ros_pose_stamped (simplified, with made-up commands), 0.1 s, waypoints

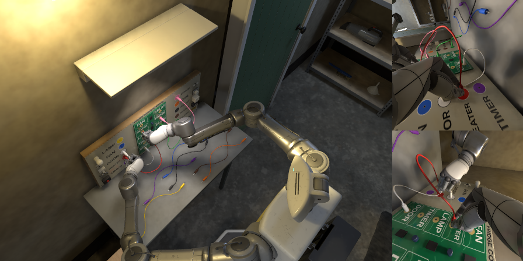R 794 78 240, 85 5 -52, -6 100 0, 1, tips 16 36 136, 18 57 136, 7 49 67, -11 47 60. L 799 198 129, 88 -6 -47, 7 100 0, 0, tips 17 -39 135, 17 -59 136, 7 -48 68, -11 -47 60. Base. Camera 114 529 1492, 35 -43 -83, -72 -69 6
right_pose: {position: {x: 0.7943, y: 0.0783, z: 0.2401}, orientation: {x: -0.026, y: 0.871, z: 0.015, w: 0.490}}
right_gripper: {position: 0.0008}
right_thumb: {thumb_x: 0.0160, thumb_y: 0.0361, thumb_z: 0.1356}
right_index: {index_x: 0.0177, index_y: 0.0570, index_z: 0.1361}
right_middle: {middle_x: 0.0072, middle_y: 0.0492, middle_z: 0.0670}
right_ring: {ring_x: -0.0107, ring_y: 0.0469, ring_z: 0.0602}
left_pose: {position: {x: 0.7985, y: 0.1982, z: 0.1289}, orientation: {x: 0.030, y: 0.857, z: -0.016, w: 0.515}}
left_gripper: {position: 0.0000}
left_thumb: {thumb_x: 0.0165, thumb_y: -0.0387, thumb_z: 0.1351}
left_index: {index_x: 0.0173, index_y: -0.0591, index_z: 0.1364}
left_middle: {middle_x: 0.0070, middle_y: -0.0484, middle_z: 0.0679}
left_ring: {ring_x: -0.0109, ring_y: -0.0467, ring_z: 0.0598}
base: {forward: 0.0000, left: 0.0000, turn_left: 0.000}

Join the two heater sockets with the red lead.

right_pose: {position: {x: 0.7973, y: 0.0770, z: 0.2377}, orientation: {x: -0.029, y: 0.871, z: 0.016, w: 0.490}}
right_gripper: {position: 0.0000}
right_thumb: {thumb_x: 0.0160, thumb_y: 0.0352, thumb_z: 0.1356}
right_index: {index_x: 0.0177, index_y: 0.0568, index_z: 0.1369}
right_middle: {middle_x: 0.0072, middle_y: 0.0488, middle_z: 0.0675}
right_ring: {ring_x: -0.0107, ring_y: 0.0463, ring_z: 0.0603}
left_pose: {position: {x: 0.8031, y: 0.1995, z: 0.1273}, orientation: {x: 0.030, y: 0.859, z: -0.013, w: 0.512}}
left_thumb: {thumb_x: 0.0165, thumb_y: -0.0377, thumb_z: 0.1341}
left_index: {index_x: 0.0173, index_y: -0.0631, index_z: 0.1354}
left_middle: {middle_x: 0.0070, middle_y: -0.0484, middle_z: 0.0739}
left_ring: {ring_x: -0.0109, ring_y: -0.0447, ring_z: 0.0648}
base: {forward: 0.0006, left: -0.0002, turn_left: 0.000}
